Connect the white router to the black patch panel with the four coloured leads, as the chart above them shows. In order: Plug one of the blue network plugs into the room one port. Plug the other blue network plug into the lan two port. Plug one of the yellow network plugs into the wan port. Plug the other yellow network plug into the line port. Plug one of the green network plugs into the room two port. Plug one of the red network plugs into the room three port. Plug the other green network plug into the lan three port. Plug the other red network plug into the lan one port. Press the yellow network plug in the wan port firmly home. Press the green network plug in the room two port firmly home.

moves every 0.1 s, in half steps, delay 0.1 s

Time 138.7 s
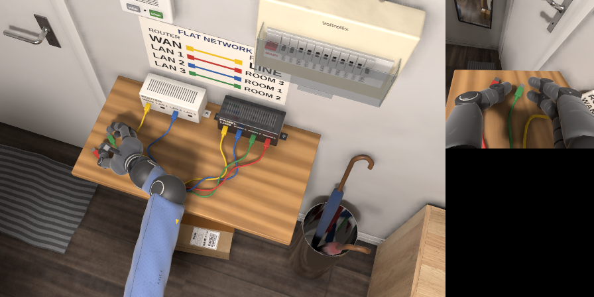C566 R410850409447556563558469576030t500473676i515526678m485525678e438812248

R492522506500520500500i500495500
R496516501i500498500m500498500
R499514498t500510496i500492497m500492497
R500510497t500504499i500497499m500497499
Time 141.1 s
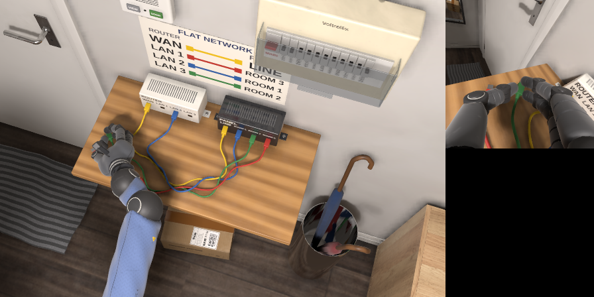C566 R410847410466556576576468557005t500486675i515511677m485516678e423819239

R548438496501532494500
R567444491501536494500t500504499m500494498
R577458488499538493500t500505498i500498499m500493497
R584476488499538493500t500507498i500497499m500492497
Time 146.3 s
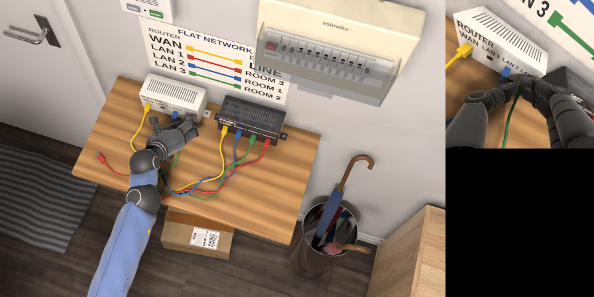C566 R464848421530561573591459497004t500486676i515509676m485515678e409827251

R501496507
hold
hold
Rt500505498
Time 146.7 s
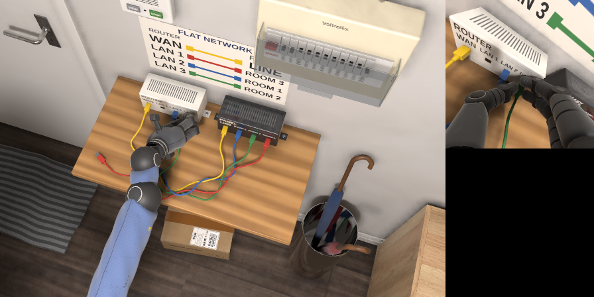C566 R465848422530561573591459497004t500486676i515509676m485515678e409827252

Rt500504498
Rt500506498i500499500m500492497
Rt500510496i500496499m500489496
R500496500t500511495i500495498m500488495
R500498503m500487495
R501498504t500512495i500496498m500485494
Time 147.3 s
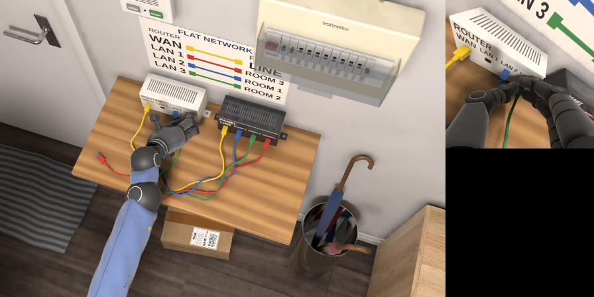C566 R465848422530561573591459497001t500487676i515506675m485515678e409827252

R502498509505500496500t500514494i500495498m500483493
R503500513511500494500t500517492i500494497m500481492
R502500516518500494500t500519491i500493497m500479491
R505500516522500493500t500521489i500492496m500477490
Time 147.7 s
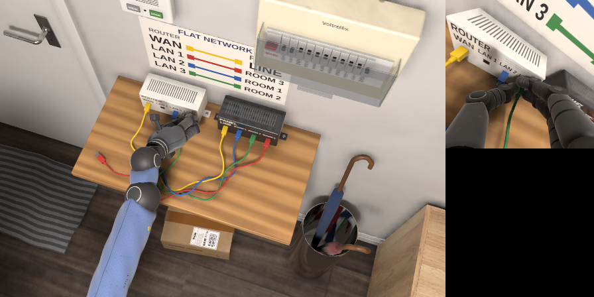C566 R465848424532559575590457495000t500488675i515502674m485515678e409827251

R505500514516500495500t500523488i500491496m500475489
R502498506i500492496
R496498495t500524487m500476490e505496491
R495498486e505496481
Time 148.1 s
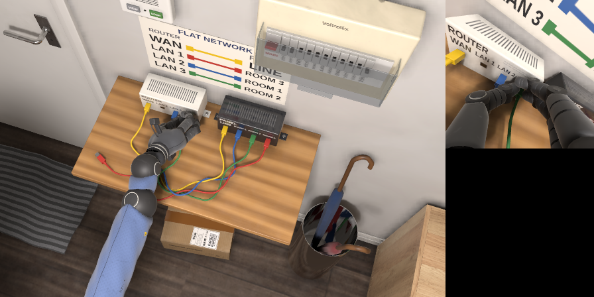C566 R466848425533550580589456491000t500489675i515499673m485515678e407828249

R495496486502498499500t500522489i500494497m500477491e502500486
Rt500522488m500476489e498500491
Rt500523488i500492496m500474489
Rt500523487m500473488
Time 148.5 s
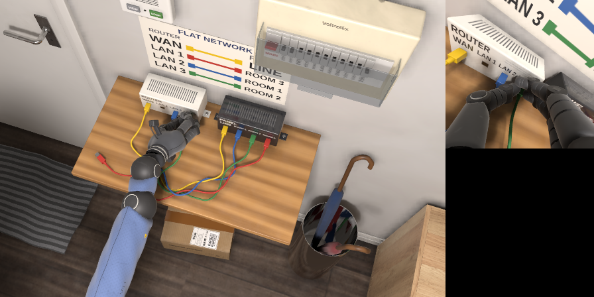C566 R465848424533549581589455491000t500490675i515500673m485517679e407827247

Rt500523488
Rt500515492i500497498m500479491
Rt500501499i500509503m500491496
Rt500492502i500516505m500499499
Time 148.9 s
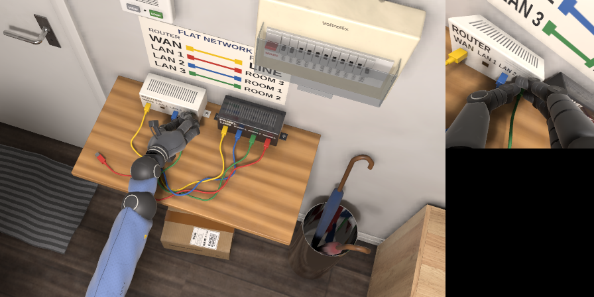C566 R465848424533549581589455491000t500491675i515501673m485517679e407827247

R498496494t500490502i500515504m500500498
Rt500491502
Rt500493501i500505501
Ri500504501
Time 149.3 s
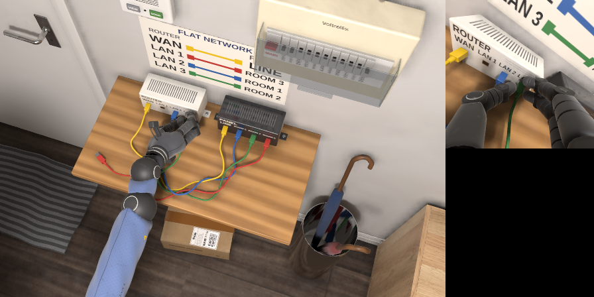C566 R465848423533549581589455491013t500481677i515515677m485517678e407827246

hold
Ri500504501
Ri500504502
R498498501t500500501i500505502
R498494501t500498500i500507502m500502500
R492480493i500508502
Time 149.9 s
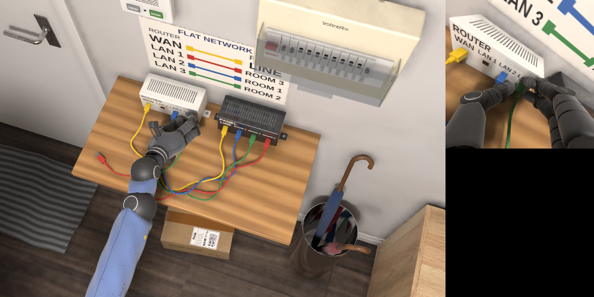C566 R465848423533549581589455491015t500479677i515516677m485517678e407827246

R485464484
R467454470t500501500i500504501
R450448458500498500500i500498500e492500461
R443454456498486501500i500497499e515490451
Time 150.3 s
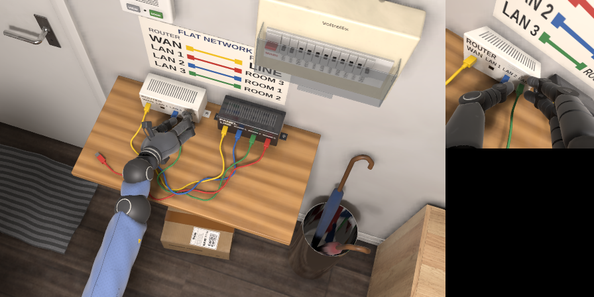C566 R458839418532549581589455492021t500478677i515523679m485519678e405827240

R443468458498472504500i500497499e542478450
R441478460498464504500
R439486461496462505500
R438490462496462505500
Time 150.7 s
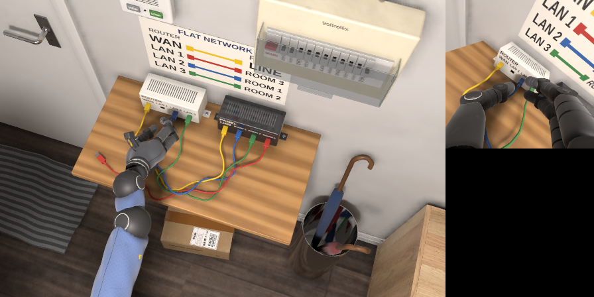C566 R446834410515551585590457510019t500479677i515520678m485519678e411824232

R433494463496462505500
R433496463496462505500
R433502463495462506500
R433506466495462506500
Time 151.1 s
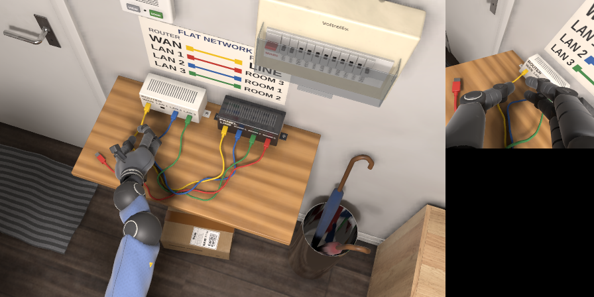C566 R430834401488554583584461538019t500479677i515520678m485519678e426815224

R433508469495462504500
R434514470496462505500
R434520473495462506500
R436528476495462506500
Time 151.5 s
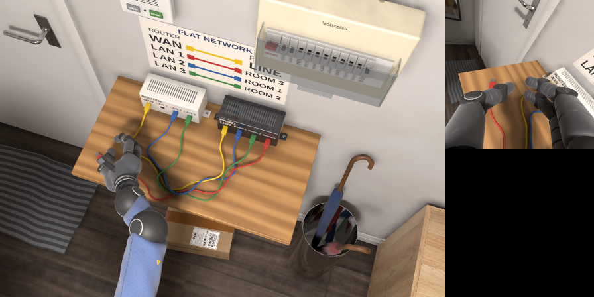C566 R415838395464555575572465560019t500479677i515520678m485519678e435810224

R443534481496462505500
R454536490498466504500
R470536498497474502500
R483532501497482502500
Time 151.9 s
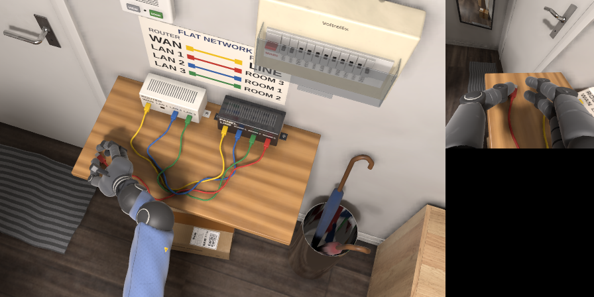C566 R405845392448556565558467575019t500479677i515520678m485519678e441807228

R492522503498490501500
R497512502
hold
hold
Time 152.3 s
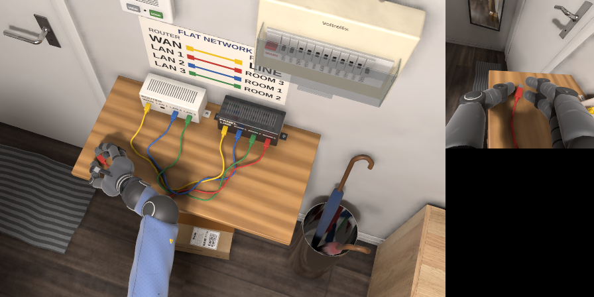C566 R404850393443556561554469578019t500479677i515520678m485519678e443807233

R498516507500498500500
R497534512498496501500
R497532510
R498522501
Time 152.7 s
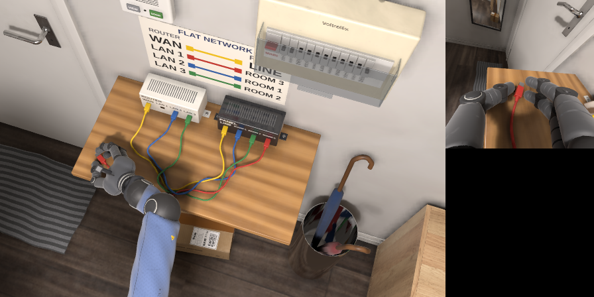C566 R404855395442556559552470580019t500479677i515520678m485519678e443807236

R500512497500500497500
R500514497t500503500i500496500m500497500
R502514499t500503501i500495500m500496501
Ri500495500
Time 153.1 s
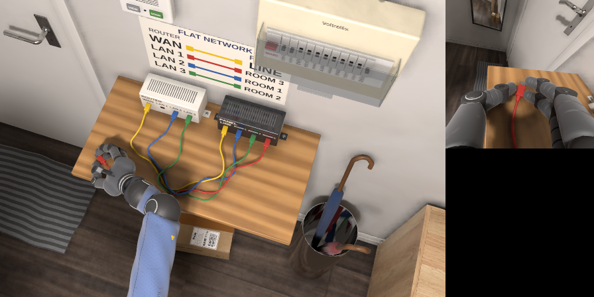C566 R403856395442555559552469580013t500483676i515518678m485519678e443808237

Rt500503501i500495500m500496500
Rt500504500i500495500m500495500
Rt500499500i500495500m500499500
Rt500499500i500495500
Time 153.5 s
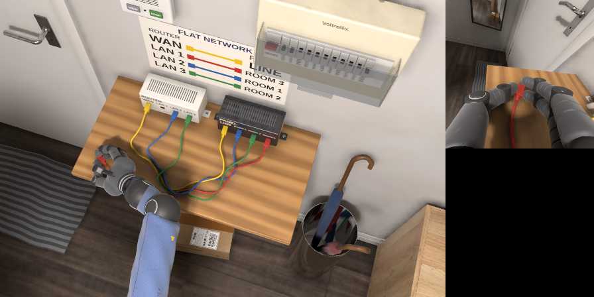C566 R403856395442555560551468579007t500486677i515512678m485517678e442808236

Rt500501500i500498500
Rt500506498i500497498m500496499
Rt500511496i500494497m500492498
R502512499t500514494i500492496m500489496
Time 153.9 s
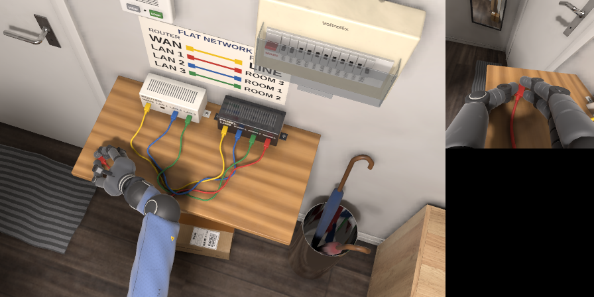C566 R403856395442555560551467579002t500488676i515507677m485517678e442808236

R502500499
R500486497496504501500
R496468495496514501500m500487496
R494456492499522498500t500506497i500501500m500490497
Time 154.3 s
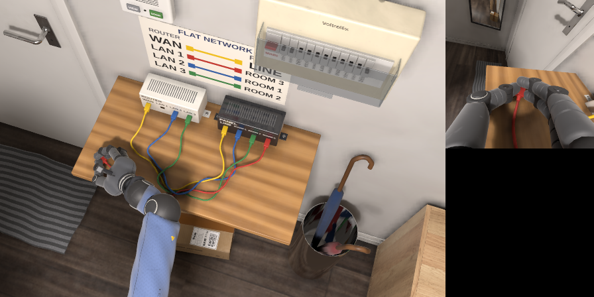C566 R404854395443556561554469579000t500490675i515503675m485518678e443808236

R493468491500518500500t500505498i500502501m500491498
R495484494t500503499i500502501m500492498
Ri500502501
Rt500503499
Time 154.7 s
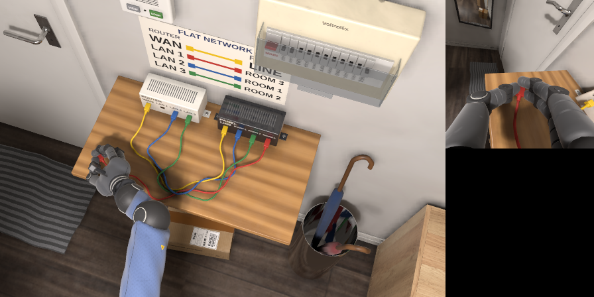C566 R403849394450556566561470573000t500489676i515505676m485518679e438809230

hold
R499498498m500493497
hold
R499498498
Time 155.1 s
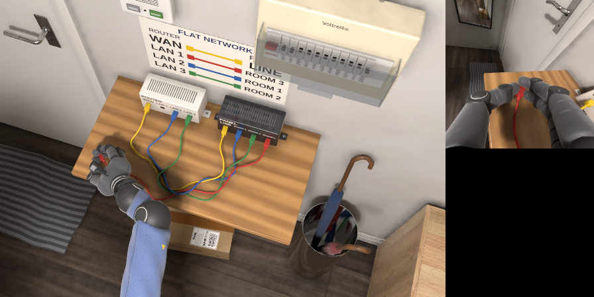C566 R403849394450556566561470573001t500489676i515506676m485518679e438809230

hold
hold
hold
R502484499500508497500
R506470501500518497500
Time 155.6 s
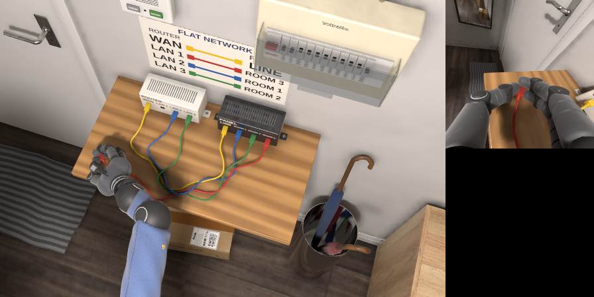C566 R404850394450556566561470573001t500489676i515506676m485518678e438809230

R514466505502526496500
R527466512501530494500t500504498m500492498
R535474516501534494500
R540480519501534494500
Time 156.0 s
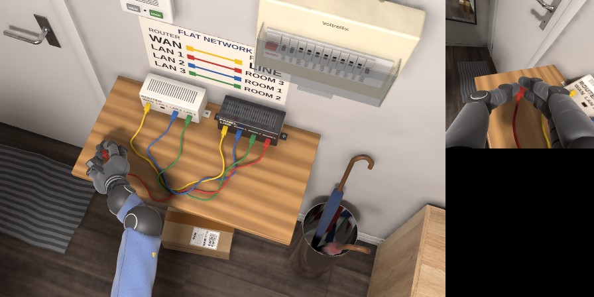C566 R409842397466557575574467559001t500489676i515506676m485518679e431813225

R542486521501534494500t500505498i500499500m500492497
R543490523501536494500t500507497i500498499m500491496
R538496523501536494500t500508497i500497499m500490496
R537498525502534493500t500509496i500497499m500489496
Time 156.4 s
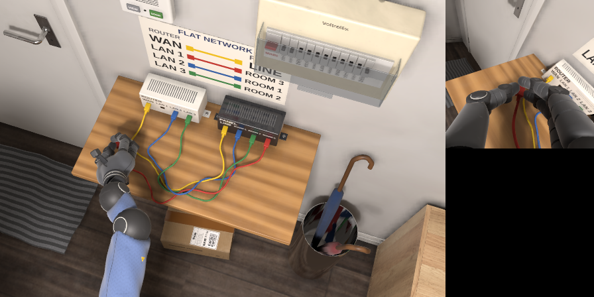C566 R418840402486558580584465541001t500489676i515505676m485518678e423817225

R538500526501534492500t500510496i500497499m500488496
R538502529499536493500t500510495i500497498m500487495
R537504532501536494500t500511495i500497498m500486495
R536508533502536493500
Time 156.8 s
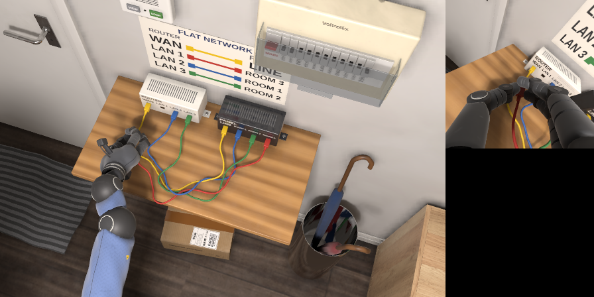C566 R428841408508558581590461519000t500490675i515503675m485518678e409824230

R533512536499534493500
R532516538499530493500
R530518542502518496500
R526520540500508497500
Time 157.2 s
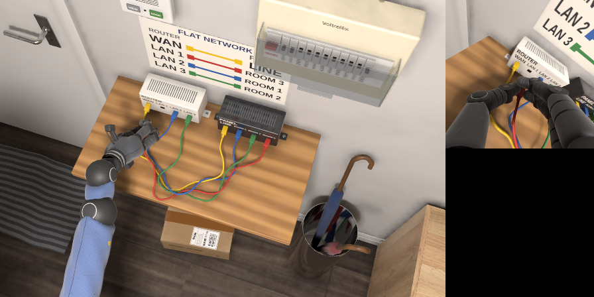C566 R437845417530558576591458496000t500490675i515503675m485518678e397830242

R519514531
R508508519
R502502509t500508497i500499500m500487496
R500498503t500504499i500502501m500490497
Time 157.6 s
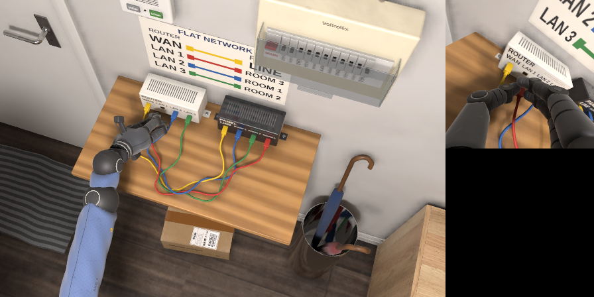C566 R441848423532557575590457494000t500490675i515503675m485518678e398830247

Rt500502499m500491497
Rt500503499i500502501
Rm500492497
Rt500505498
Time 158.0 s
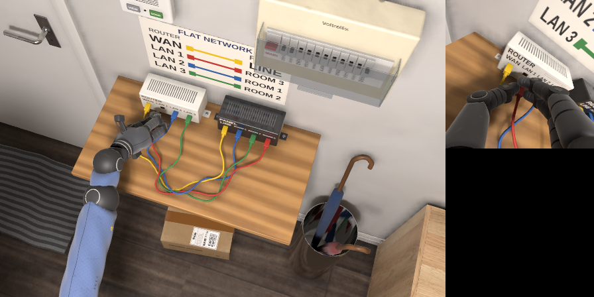C566 R441848424532557575590457494000t500488676i515505676m485517679e398830248

hold
hold
hold
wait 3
R499496508500502500500
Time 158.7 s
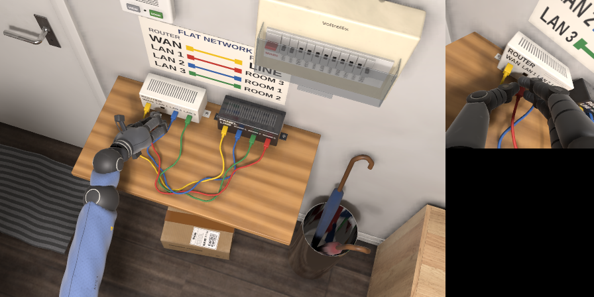C566 R441848424532557575590457494001t500488676i515505676m485517679e398830248

R502496519500504500500e505500526
R505496519500504500500e508498527
R505496514
R500496510
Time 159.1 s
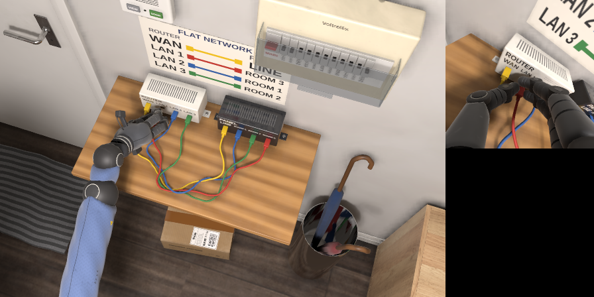C566 R442848427534557575590457492001t500488676i515505676m485517679e398830252

R499496508
R501496507
R501496507
R501496504
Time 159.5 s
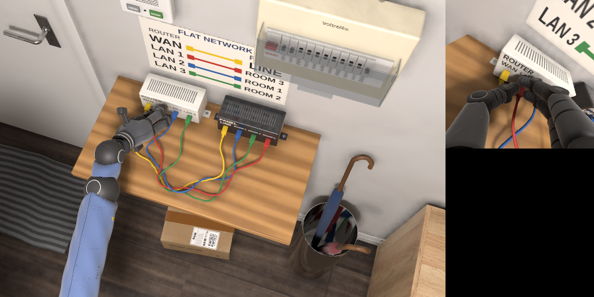C566 R443848430534557575590457492001t500488676i515505676m485517679e399830254

hold
Rm500492497
Rt500507498i500499500m500491497
Rt500506498
Rt500510495i500496498m500488495
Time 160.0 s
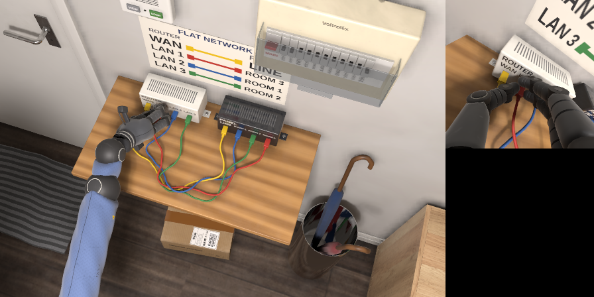C566 R443848430534557575590457492000t500489676i515505676m485517678e399830255

Rt500515493i500493497m500484494
R500496503t500514494
R499498506t500510496i500498499m500486495
R501500507508500497500t500512494i500496498m500484494
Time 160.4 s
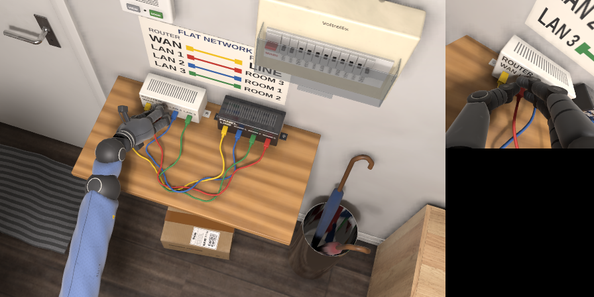C566 R443848431534557575590457492000t500490676i515502675m485518678e399830255

R503500510515500493500t500515493i500494497m500482493
R503500510519500492500t500518491i500492496m500480492
R503500510522500493500t500521489i500490495m500479492
R503500510522500493500t500523487i500489494m500477490
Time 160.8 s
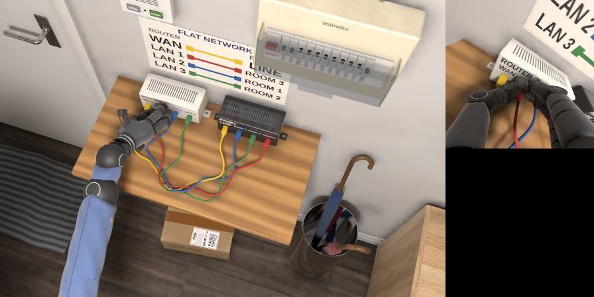C566 R444848432536548580588455487000t500490675i515501674m485517678e398830253

R503500513521500494500t500524487i500488494m500476490
R503500513515500496500t500524487
R503498510
R500498500
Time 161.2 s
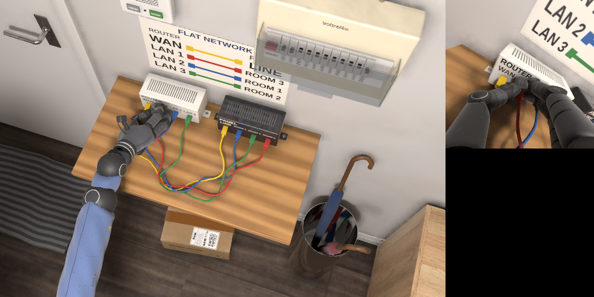C566 R444848432537538585587454482000t500491675i515500674m485518678e395831250

R495498491
R495496491e505498491
hold
hold
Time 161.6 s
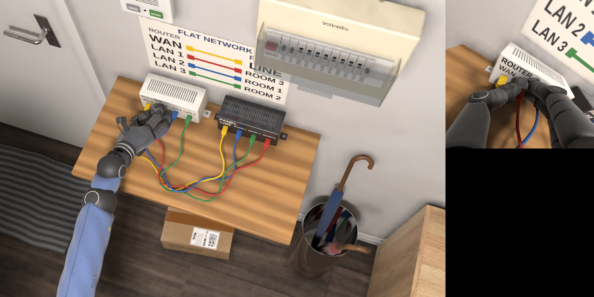C566 R444849432537537585587454482000t500491675i515500674m485518679e395831248

R493494481
R488494469
R486494463
R487496464t500519490i500492496m500478491
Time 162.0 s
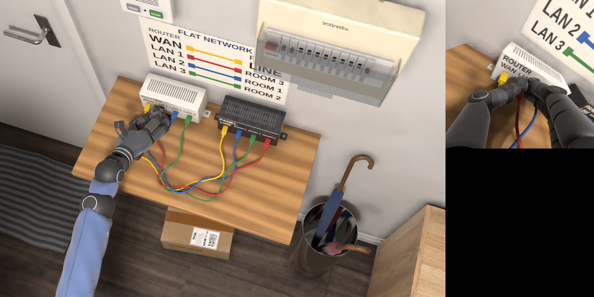C566 R442848428537537585587454482000t500491675i515500674m485518679e394831245

R490496477t500514493i500496498m500483493
R495498491t500509496i500499500m500486495
Ri500499500
R499498498
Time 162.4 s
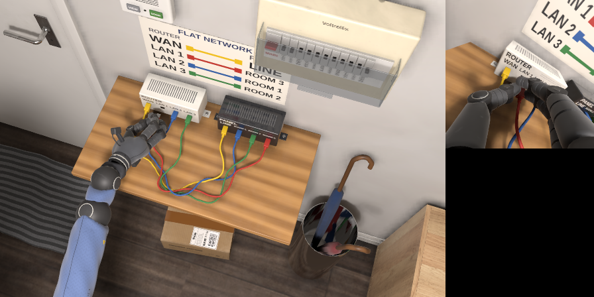C566 R441848424537537585587454482000t500491675i515502675m485519679e393830240

R498496497
hold
hold
hold
hold
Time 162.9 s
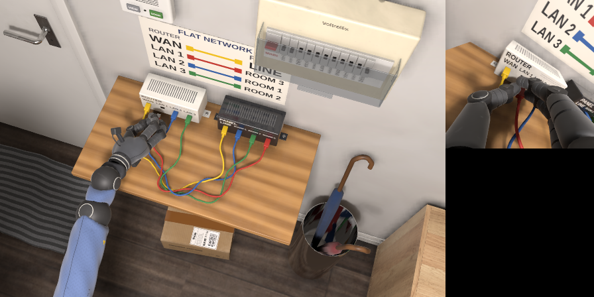C566 R441848424537537585587454482000t500491675i515502675m485519679e393830240

hold
R501496514491506502500
R504494528484508505500
R502494526488506504500t500512495i500497499m500485495
R503496518t500514493i500495498m500483494
